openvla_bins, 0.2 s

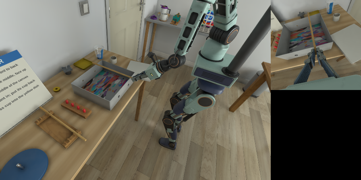R -1 -71 824, -69 24 68, 44 -60 66, 8. Base. Camera 641, 9 -71 -70

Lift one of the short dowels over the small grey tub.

122 134 136 128 129 127 0 128 128 128
